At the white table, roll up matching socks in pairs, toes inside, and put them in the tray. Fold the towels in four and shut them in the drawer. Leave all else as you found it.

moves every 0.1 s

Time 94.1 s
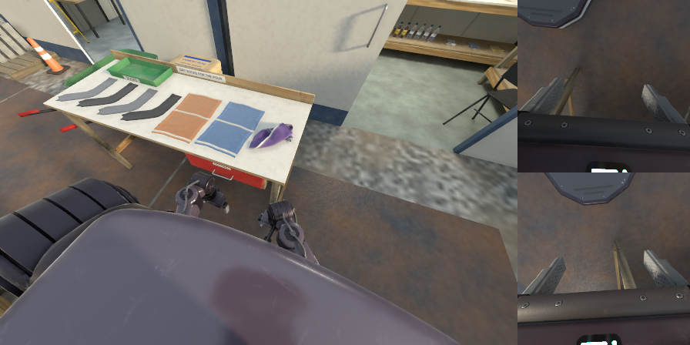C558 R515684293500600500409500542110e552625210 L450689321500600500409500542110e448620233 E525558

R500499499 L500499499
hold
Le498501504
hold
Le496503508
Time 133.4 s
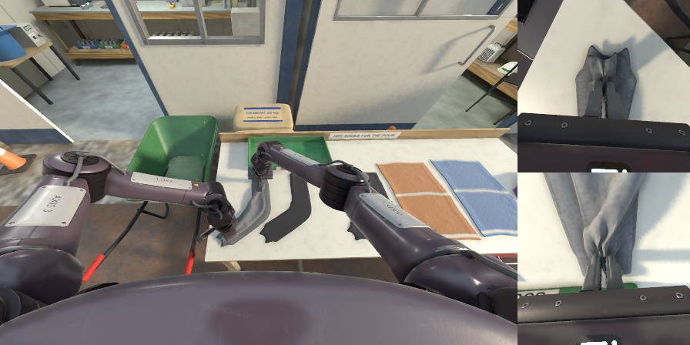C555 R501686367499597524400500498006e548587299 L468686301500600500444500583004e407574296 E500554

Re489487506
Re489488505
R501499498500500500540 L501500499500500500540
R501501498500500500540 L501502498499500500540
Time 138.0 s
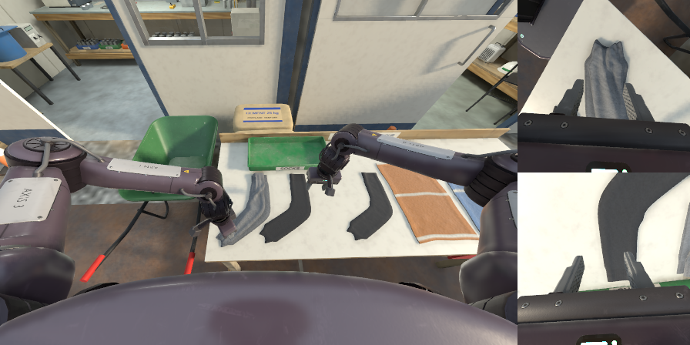C555 R558658340500600509400500504056e607563285 L468668300500600499444501583055e402564297 E500554

R499477498e498478502 L500477499e502478501
R499474498e498478502 L499474499e501477501
R500476499e499481502 L499476499e500480500
R500481499e498484502 L500482499e501484500
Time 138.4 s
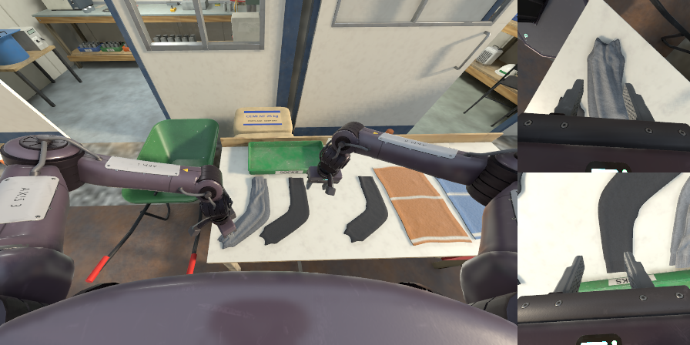C555 R558656340500600509400500504056e608562285 L468666301500600499444501583055e402563297 E500554

R500485499e497485502 L500486499e502485501
R500491499e496487503 L500491500e503488501
Re497495502
R499499499
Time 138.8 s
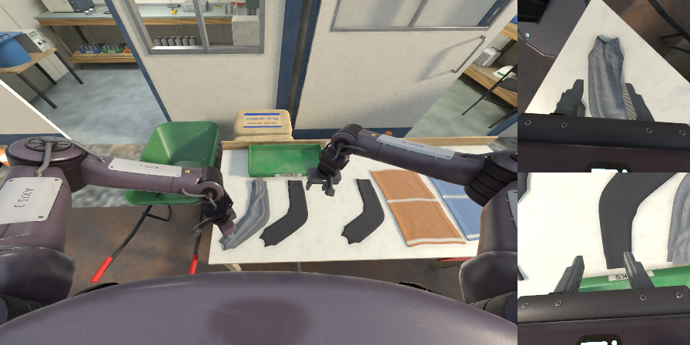C555 R558658340500600509400500504056e607563285 L468668301500600499444501583055e403564297 E500554

L499499498
hold
L499499498500500500495
L499500499500501500500
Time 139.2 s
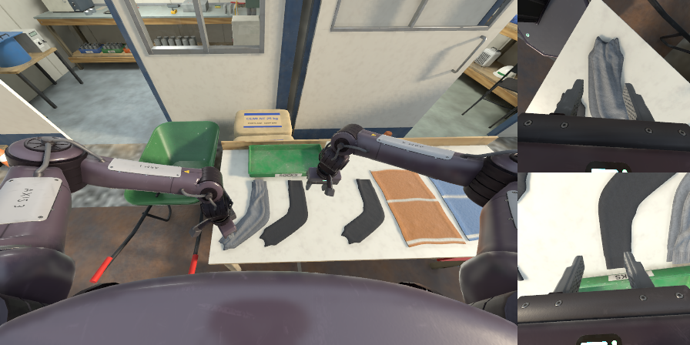C555 R558658340500600509400500504056e607563285 L468668300500600499444501583055e403564297 E500554

L499501499501503500500
L499503498501506500500
L499505498501510500500
L499506499501513500500
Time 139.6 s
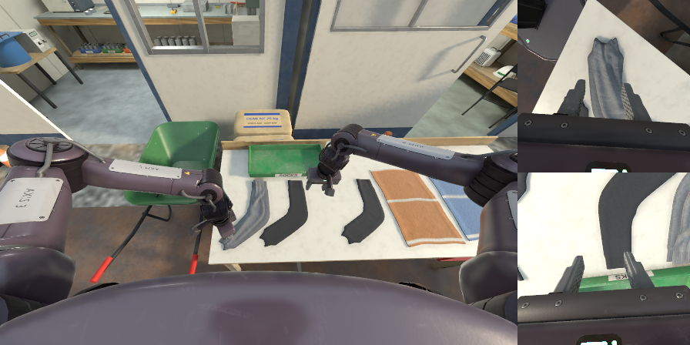C555 R558658340500600509400500504056e607563285 L468670300500600500452500588050e403565297 E500554

L498507498501515500500
L497508497502516500500
L498508498502516499500
L498508498502516499500
